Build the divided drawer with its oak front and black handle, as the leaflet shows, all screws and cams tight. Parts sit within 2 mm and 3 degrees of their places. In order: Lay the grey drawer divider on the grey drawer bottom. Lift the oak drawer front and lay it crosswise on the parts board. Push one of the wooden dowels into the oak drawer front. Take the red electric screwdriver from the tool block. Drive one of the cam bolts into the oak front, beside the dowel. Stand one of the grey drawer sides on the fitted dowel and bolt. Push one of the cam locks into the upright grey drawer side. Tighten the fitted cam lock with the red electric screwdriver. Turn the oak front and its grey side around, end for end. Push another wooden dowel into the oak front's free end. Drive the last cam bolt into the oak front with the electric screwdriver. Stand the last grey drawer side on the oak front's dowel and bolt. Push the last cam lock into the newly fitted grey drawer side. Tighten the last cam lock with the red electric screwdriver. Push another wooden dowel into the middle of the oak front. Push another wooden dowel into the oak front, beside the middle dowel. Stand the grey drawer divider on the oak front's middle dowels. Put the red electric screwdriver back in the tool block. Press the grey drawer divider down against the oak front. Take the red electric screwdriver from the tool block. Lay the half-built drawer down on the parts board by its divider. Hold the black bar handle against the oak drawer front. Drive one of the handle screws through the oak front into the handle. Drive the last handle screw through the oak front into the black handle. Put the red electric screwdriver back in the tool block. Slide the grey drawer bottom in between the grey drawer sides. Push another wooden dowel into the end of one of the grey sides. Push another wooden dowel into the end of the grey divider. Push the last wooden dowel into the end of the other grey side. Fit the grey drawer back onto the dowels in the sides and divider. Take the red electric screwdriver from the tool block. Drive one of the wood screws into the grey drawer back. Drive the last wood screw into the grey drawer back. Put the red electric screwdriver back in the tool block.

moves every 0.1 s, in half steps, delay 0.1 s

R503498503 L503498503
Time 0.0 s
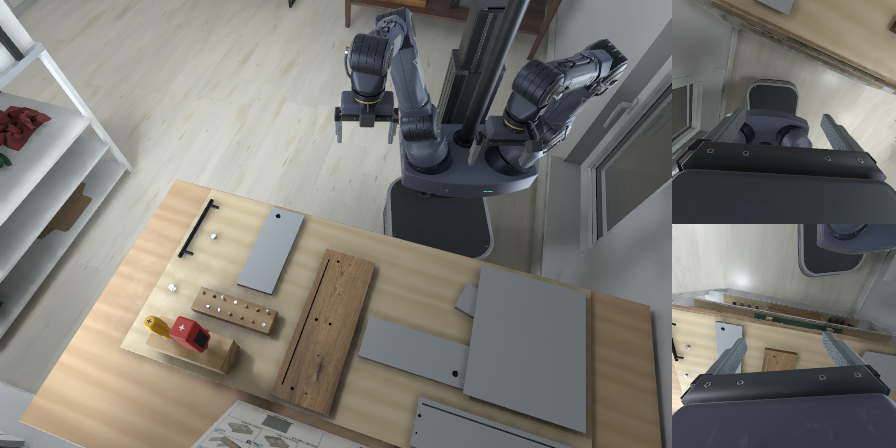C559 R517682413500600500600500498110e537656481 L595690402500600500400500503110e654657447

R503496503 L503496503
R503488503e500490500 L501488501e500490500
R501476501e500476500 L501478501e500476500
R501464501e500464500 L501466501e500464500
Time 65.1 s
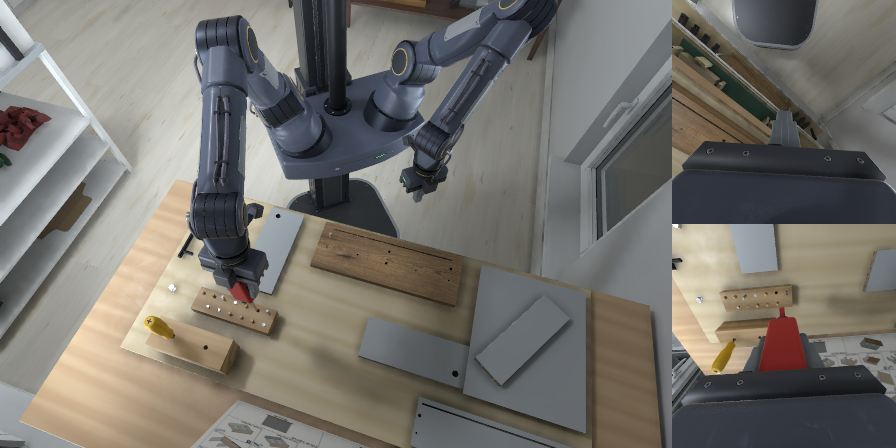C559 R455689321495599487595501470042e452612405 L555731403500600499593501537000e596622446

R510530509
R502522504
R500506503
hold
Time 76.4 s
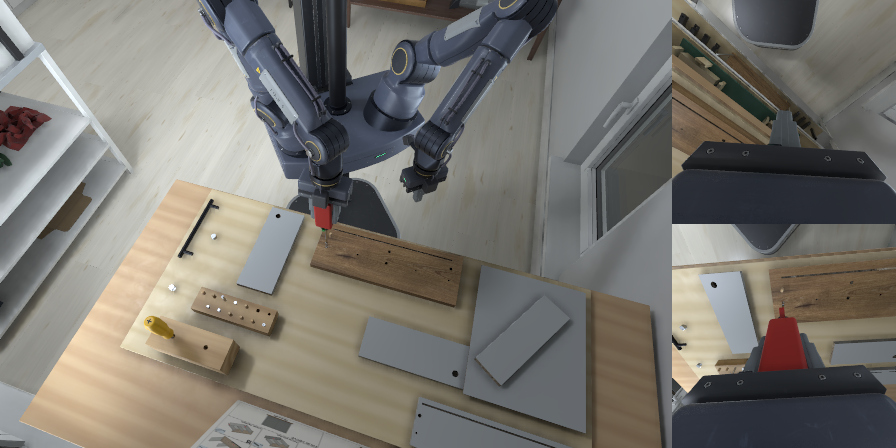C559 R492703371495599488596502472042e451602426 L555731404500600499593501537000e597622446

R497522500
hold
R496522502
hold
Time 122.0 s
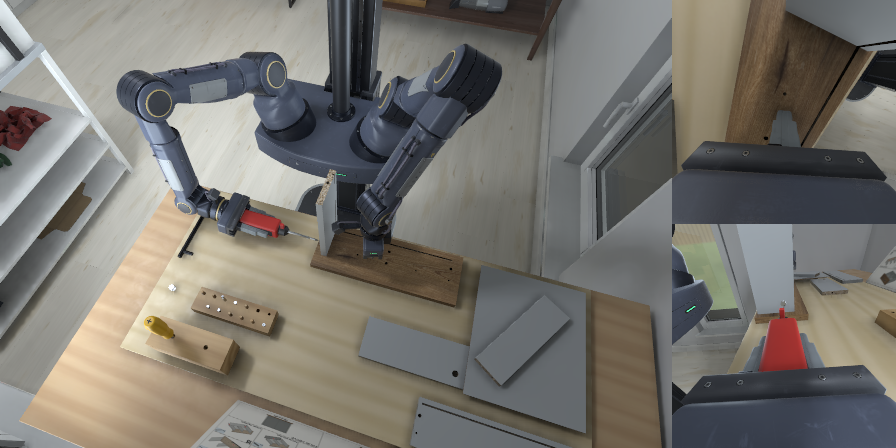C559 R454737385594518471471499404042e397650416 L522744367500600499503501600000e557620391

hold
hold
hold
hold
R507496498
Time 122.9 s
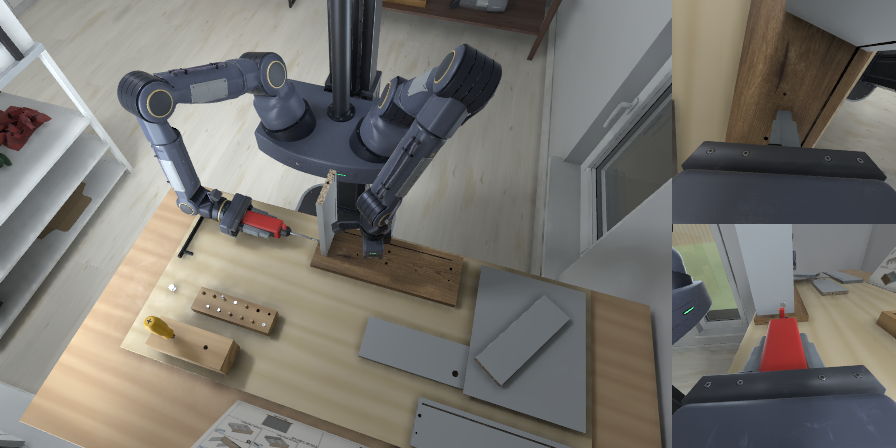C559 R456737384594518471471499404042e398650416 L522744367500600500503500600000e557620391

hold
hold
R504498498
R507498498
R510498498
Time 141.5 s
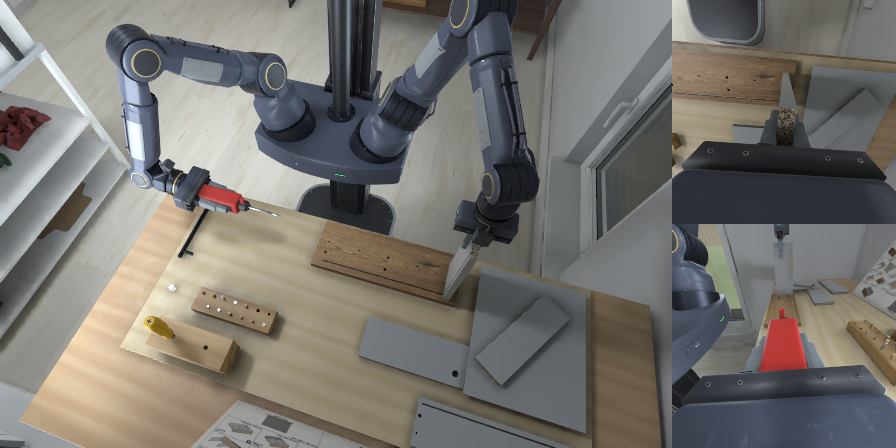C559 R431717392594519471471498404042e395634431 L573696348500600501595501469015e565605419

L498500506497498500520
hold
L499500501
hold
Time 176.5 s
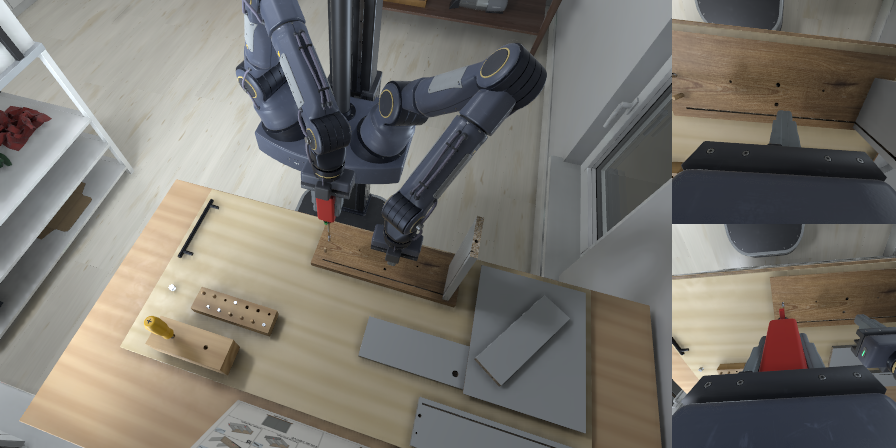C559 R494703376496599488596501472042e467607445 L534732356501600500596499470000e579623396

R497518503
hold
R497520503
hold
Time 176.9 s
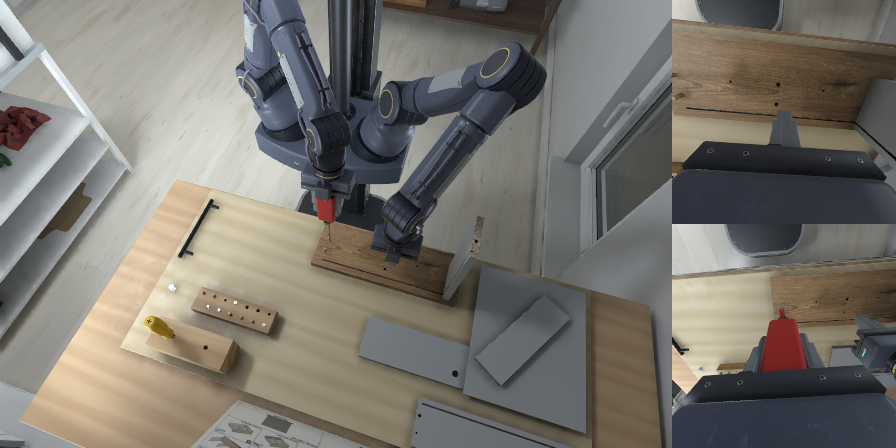C559 R494703376496599488596501472042e467607445 L534732356501600500596499470000e579623396

R497522503
hold
hold
hold
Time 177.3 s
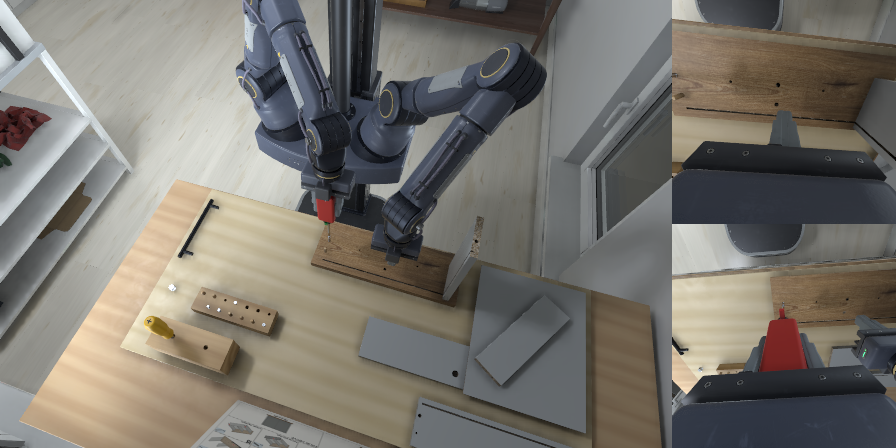C559 R494703376495599488596501472042e468607445 L534732356501600500596499470000e579623396

R497522503
hold
hold
hold
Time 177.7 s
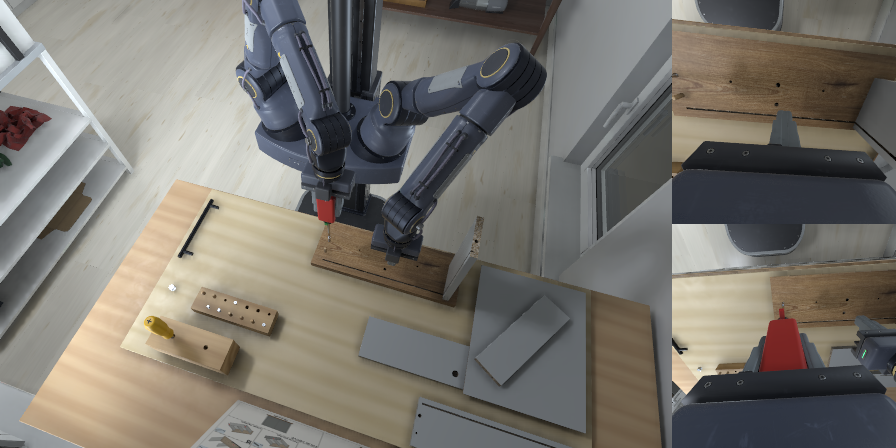C559 R494704376495599488596501473042e468607445 L534732356501600500596499470000e579623396

hold
hold
hold
hold
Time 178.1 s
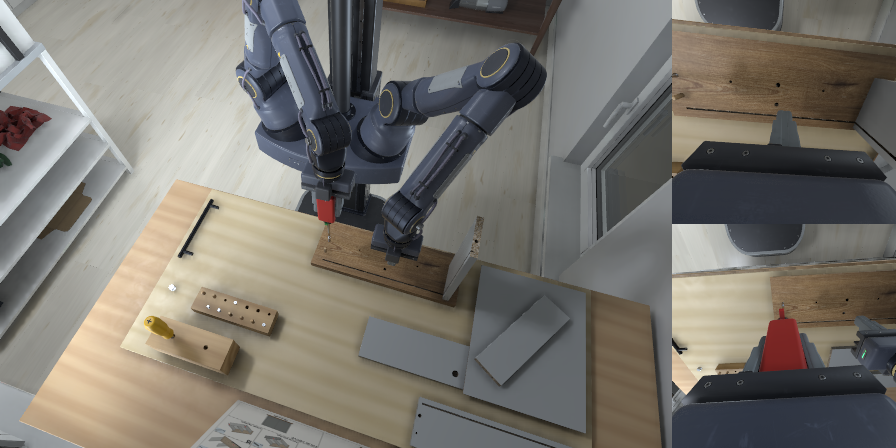C559 R494704376496599488596501473042e468607445 L534732356501600500596499470000e579623396

hold
hold
hold
hold
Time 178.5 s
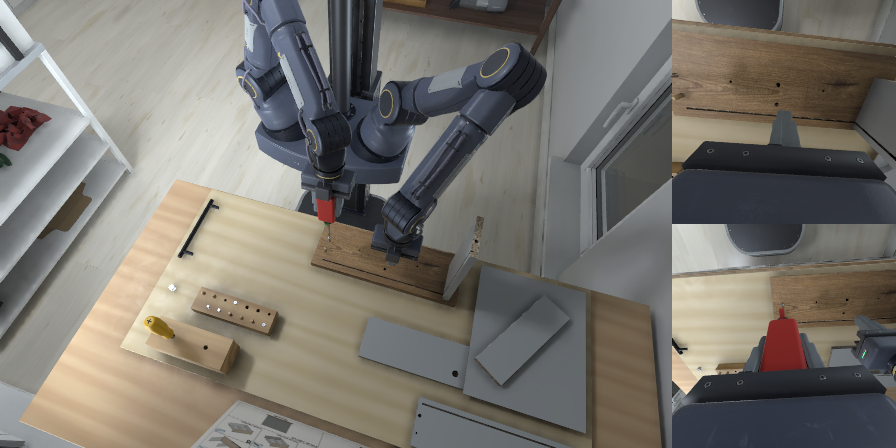C559 R494704376495599487596501473042e468607445 L534732356501600500596499470000e579623396

hold
hold
hold
hold
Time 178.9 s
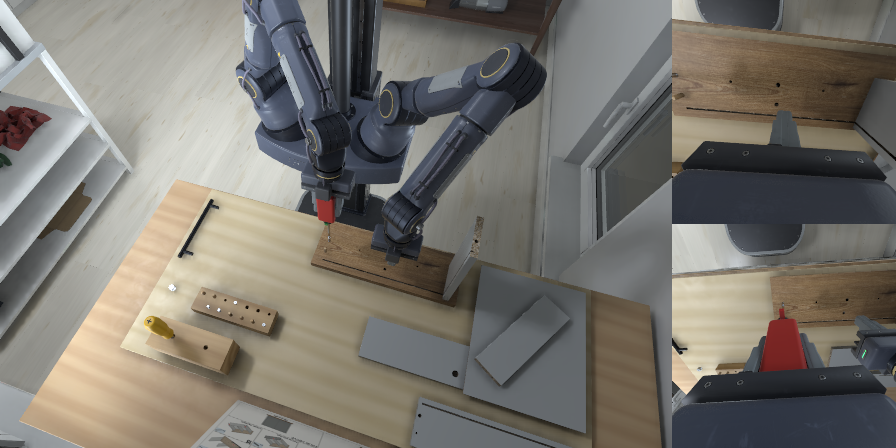C559 R494704376496599488596501473042e468607445 L534732356501600500596499470000e579623396

hold
R497520503
hold
hold
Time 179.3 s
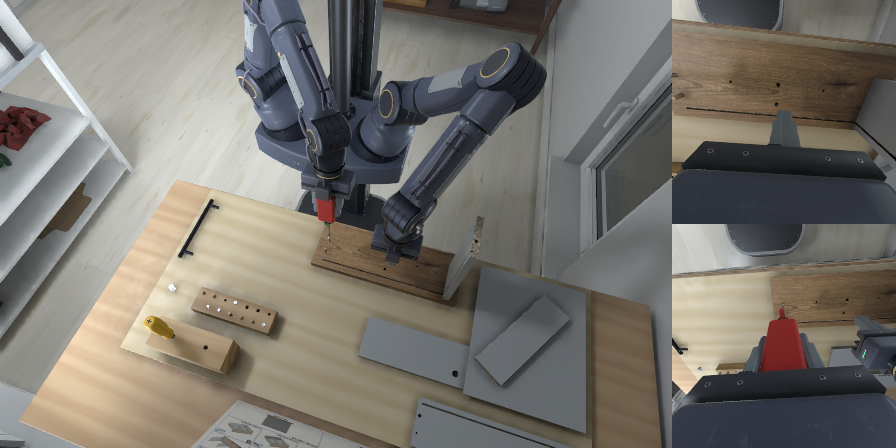C559 R494704376495599488596501472042e468607445 L534732356501600500596499470000e579623396

hold
hold
hold
hold
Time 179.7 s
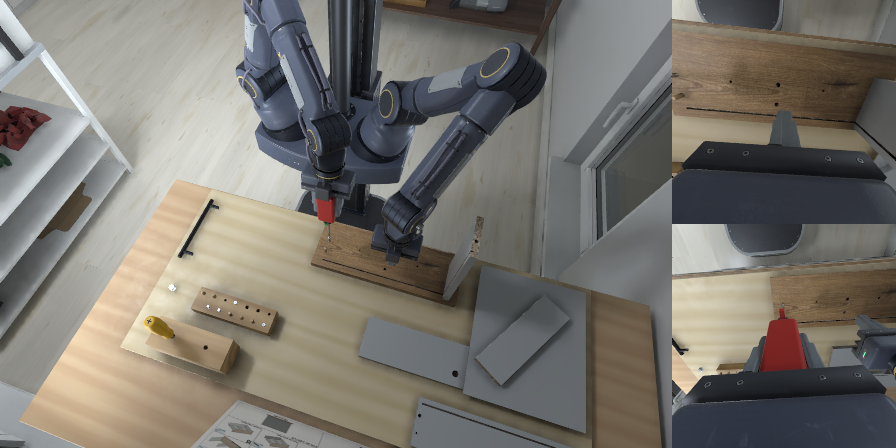C559 R494704376495599488596501472042e468607445 L534732356501600500596499470000e579623396

hold
hold
hold
hold
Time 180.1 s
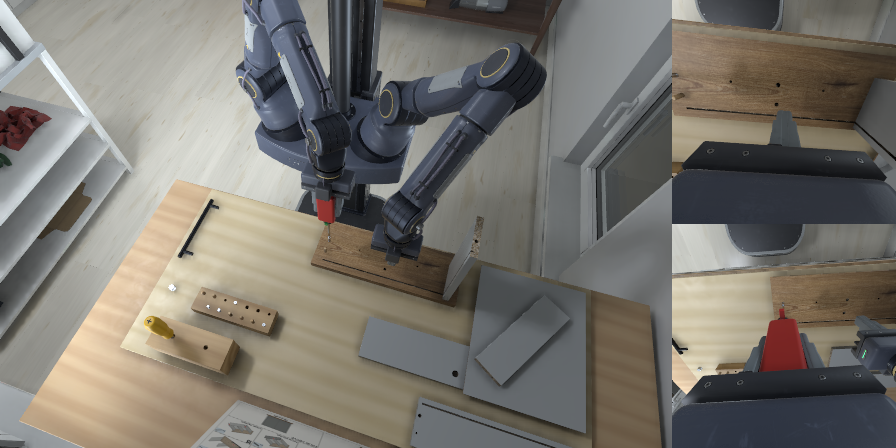C559 R494704376495599488596501473042e468607445 L534732356501600500596499470000e579623396

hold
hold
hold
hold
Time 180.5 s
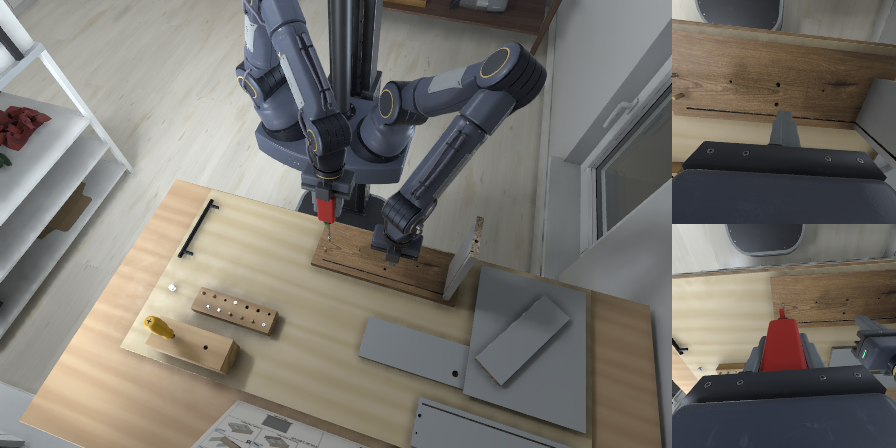C559 R494704376495599488596501473042e468607445 L534732356501600500596499470000e579623396

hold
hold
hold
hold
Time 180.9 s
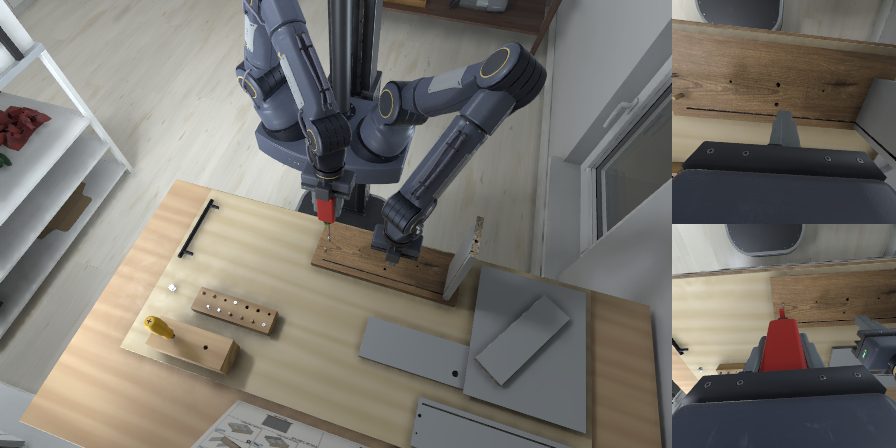C559 R494704376495599488596501472042e468607445 L534732356501600500596499470000e579623396

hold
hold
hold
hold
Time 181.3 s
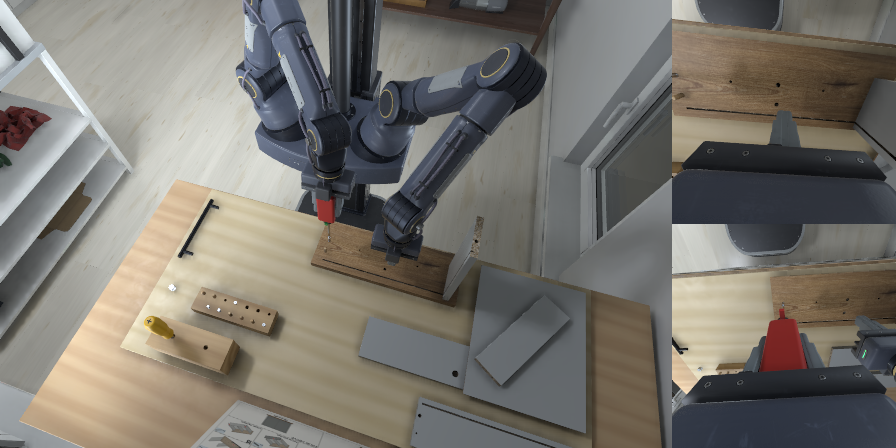C559 R494704376495599488596501472042e468607445 L534732356501600500596499470000e579623396

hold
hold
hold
R497510503499504499500 L501500496499496499540
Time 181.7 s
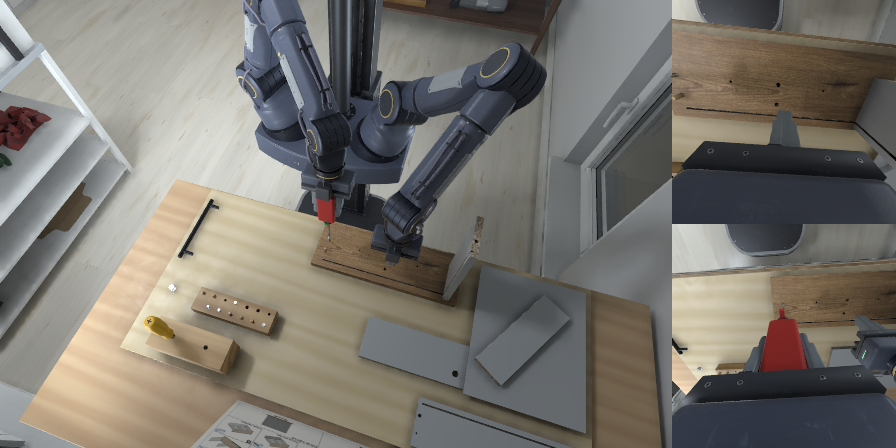C559 R494704376495599488596501473042e468607445 L534732356501600500596499470000e579623396

R499500504500502500500 L503500487494490498540
R499488504500500500500 L510500474490482496540
R500474506 L516500466487474494540
R499460507 L519500461484470491540
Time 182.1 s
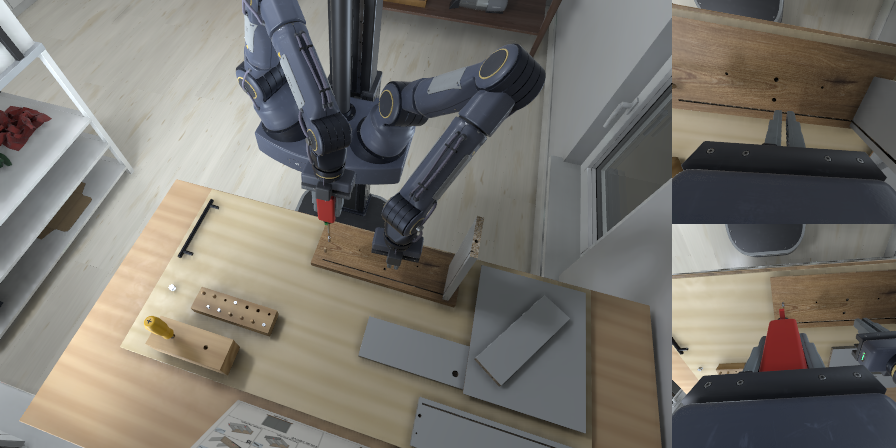C559 R494703376495599488596501472042e467607445 L535732352502600496597497477014e578623396

R499456504 L519500458482468490540
R499468501 L520502456482468490540
R499486501 L520502456482466490540
L520502456482468490539e485510481
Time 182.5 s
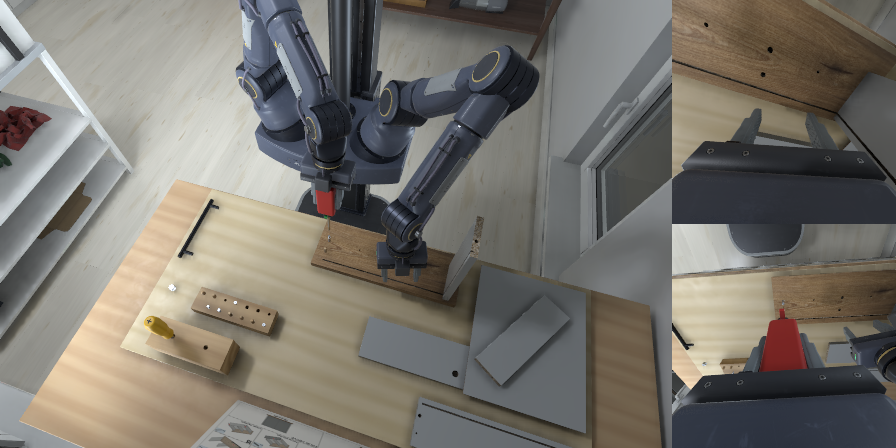C559 R494696377495599488596501473042e465605448 L539733343510598486599490500071e574623394

L520500459482468490500
L520500459482468490500
L522500458482468490500
L520500456482468490500
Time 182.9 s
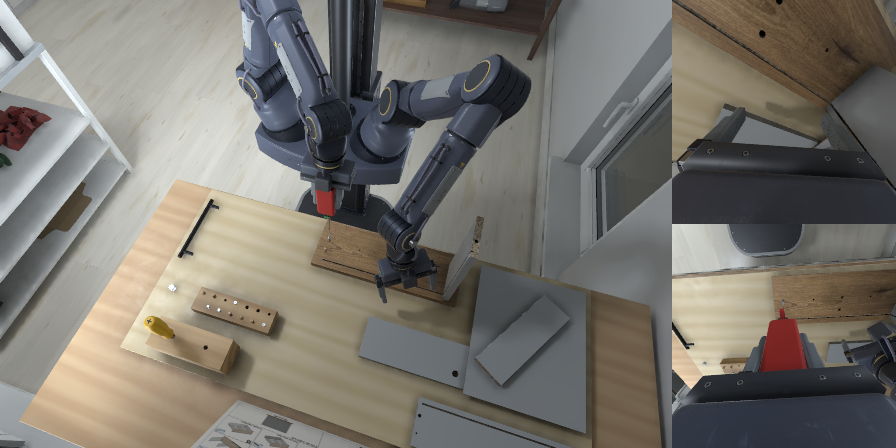C559 R494696377495599488596501473042e465605448 L544733334521595478596485525110e570625390

L522500458481466491500
L520500459481466491500
L522500460482468490500
L520500462484468491500
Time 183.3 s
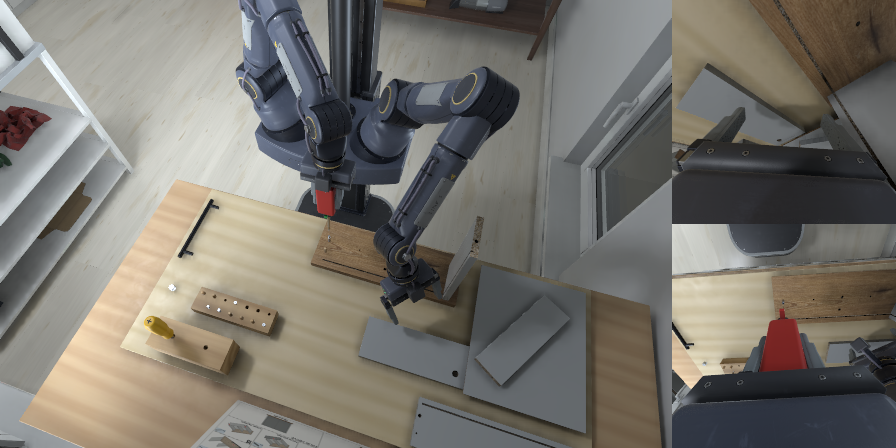C559 R494696377495599488596501473042e465605448 L548733324533590472585484550110e565627386

L520498459482468490500
L520498459482468490500
L520500462482468490500
L520500462484468491500
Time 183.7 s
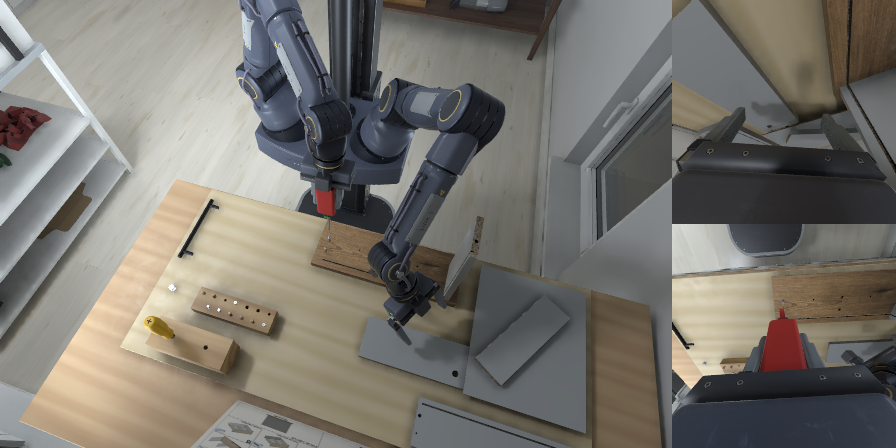C559 R494696377495599488596501473042e465605448 L553734315545584471570486570110e559632380

L520500462482468490500
L520498462482468490500
L520498462482468490500
L520498462482468490500
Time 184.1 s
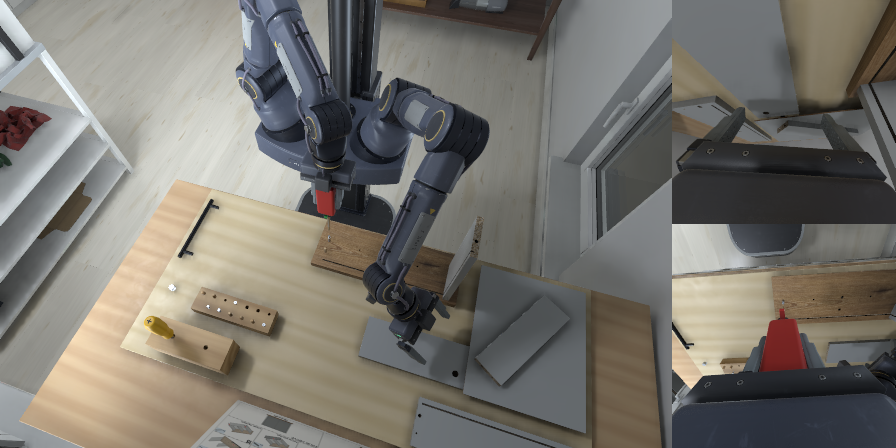C559 R494696377495599488596501473042e465605448 L557734307557578473551492585110e554638375

L518502465484470491500
L514514475487478494500
L509522487493488496500
L503518497497494497500
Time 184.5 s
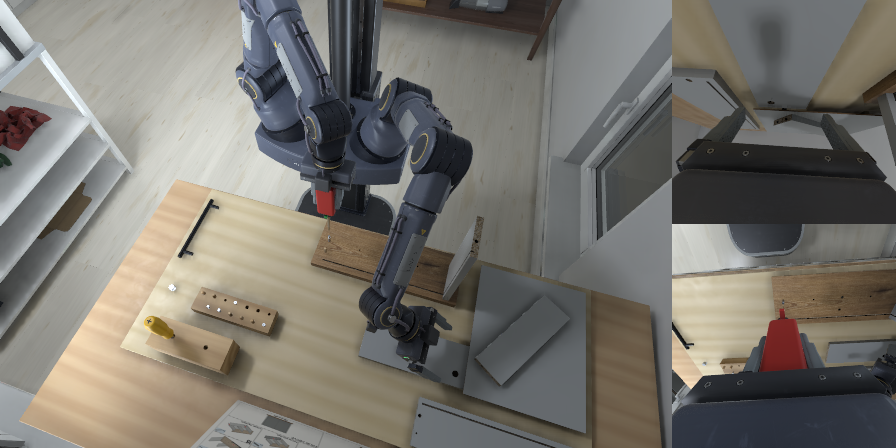C559 R494696377495599488596501473042e465605448 L560735299566572478532499595110e548646369

hold
hold
hold
hold
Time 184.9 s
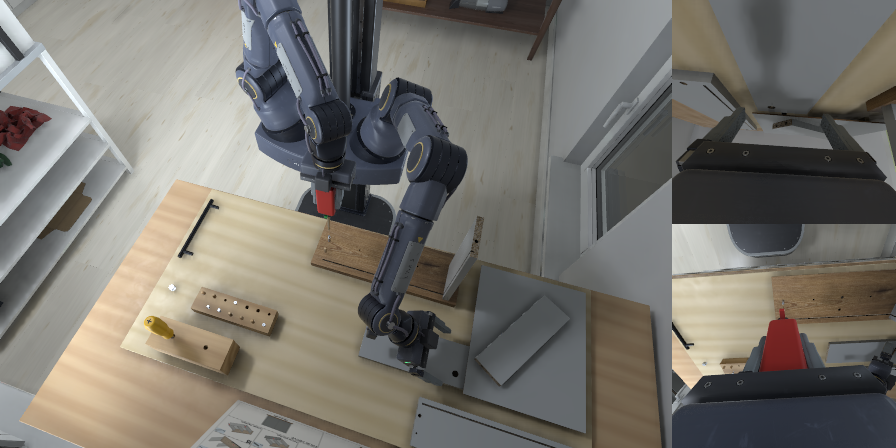C559 R494696377495599488596501473042e465605448 L561738299568571479530500595110e547649368

hold
hold
L499496501
R499498501
hold
hold
R497496503
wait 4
L497510503
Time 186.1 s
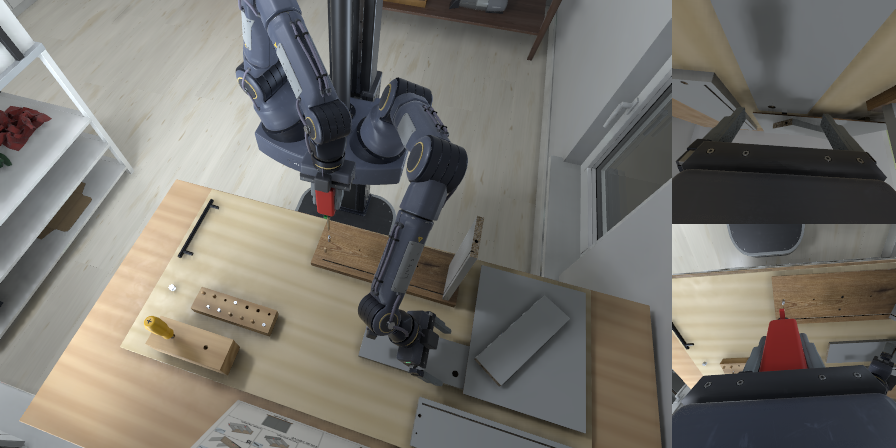C559 R494696377495599488596501473042e465605448 L561738298568571479530500595110e547649368

L499524501
L500530503
L500524503e505522491
L499522504
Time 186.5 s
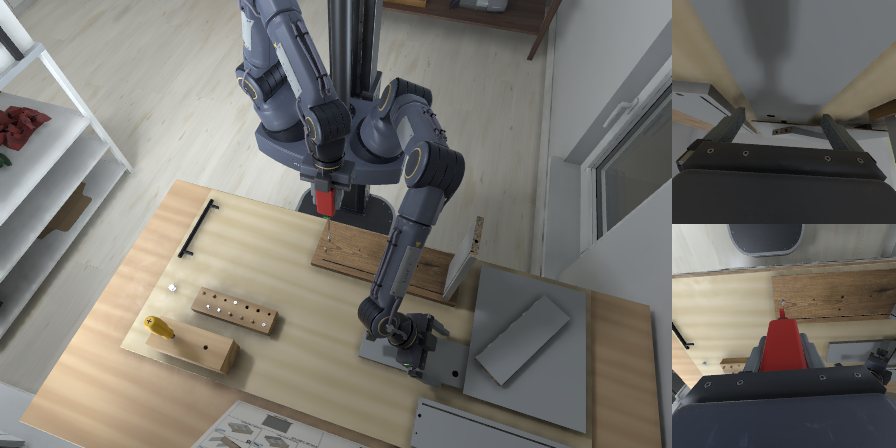C559 R494696377495599488596501473042e465605448 L561743298568571479530500595110e546652367

L500520503
L499514501
hold
hold
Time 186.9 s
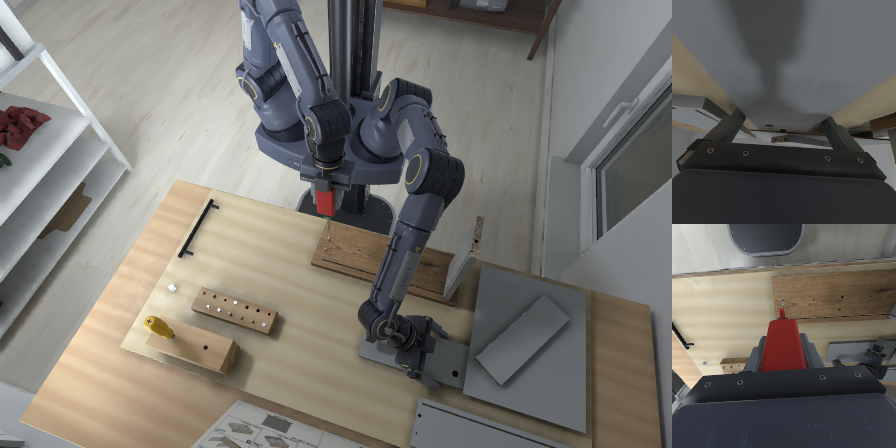C559 R494696377495599488596501473042e465605448 L561747298568571479530500595110e547655366

L497496503
hold
hold
hold
L499496501
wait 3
L497498503500500500460
L497498503500500500460
L499498501500500500460
hold
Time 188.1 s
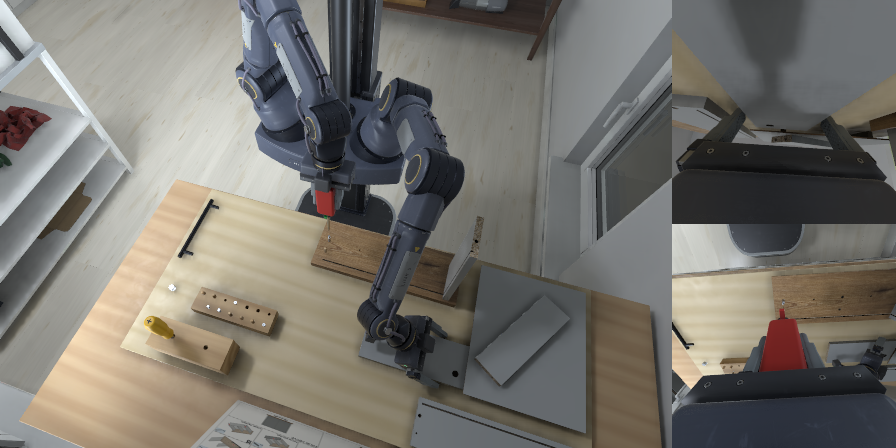C559 R494696377495599488596501473042e465605448 L561746298568571479530500595110e547655366

L500498503500500500460
L499498504500500500490
L499498504500500500490
L499498504500500500490
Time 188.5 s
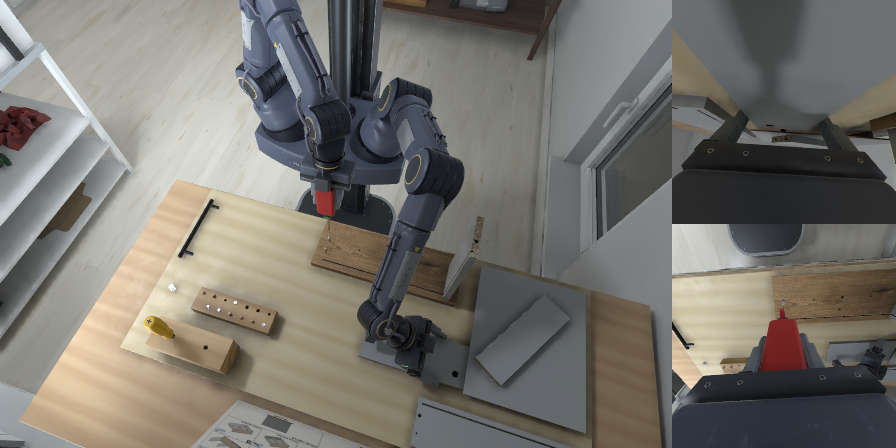C559 R494696377495599488596501473042e465605448 L561746298568571479530500595100e547655366

hold
hold
L499498501
hold
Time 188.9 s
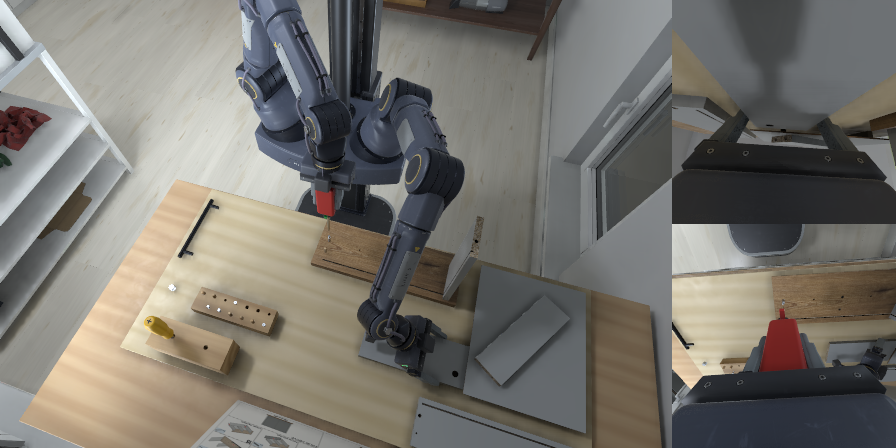C559 R494696377495599488596501473042e465605448 L561746299568571479530500595100e547655366

hold
hold
hold
R486492498 L490496505
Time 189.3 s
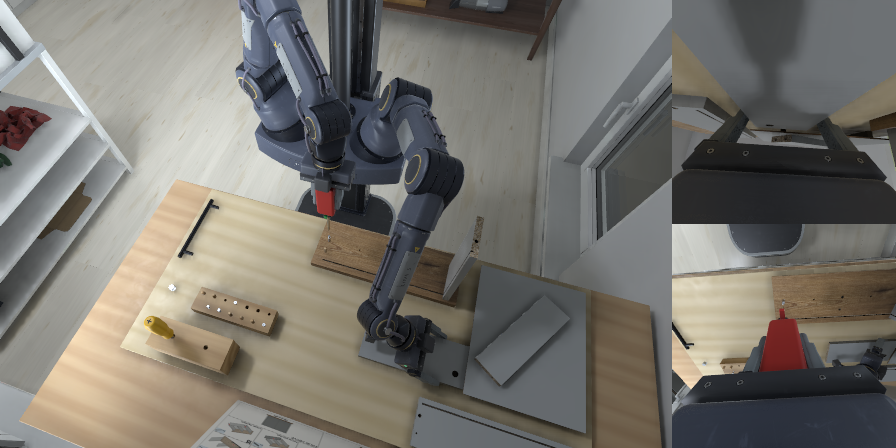C559 R494696377495599488596501473042e465605448 L561746298568571479530500596100e547655366

R468486491 L482492508
R441476482 L481478507
R418466475 L488460505499500501500
R403460470 L493448505
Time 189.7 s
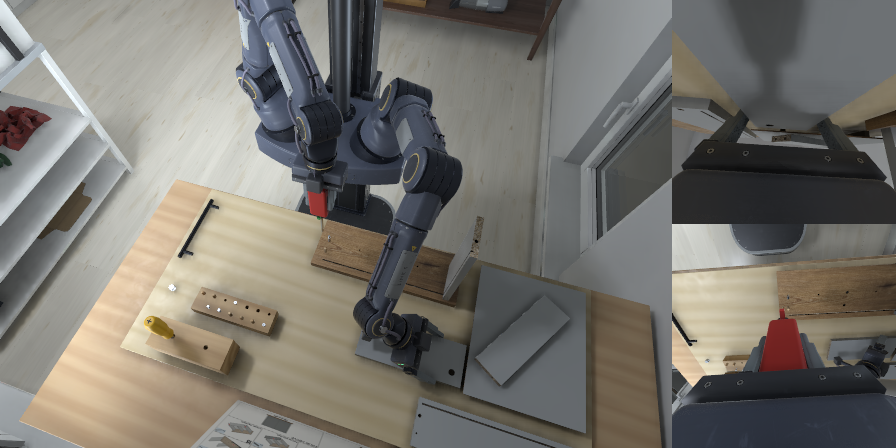C559 R488694374495599488596501473042e462604448 L558745299568570479530499595100e545654366

R399460469 L496446507496496502500
R395458468 L494454510490488502500
R396460469 L487466515483480504500
R400460468 L480478522479476505500
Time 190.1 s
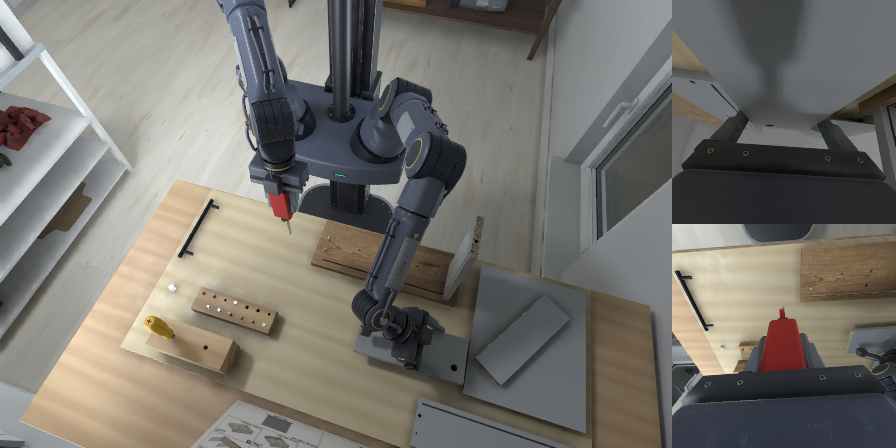C559 R467686368496599488596501473042e451603448 L557735300568571479526503596100e546647369

R396460466 L476480527475472507500
R399460469 L475484528476472508500
R402460469 L475482528476472508500
R406462470 L473482530476472506500
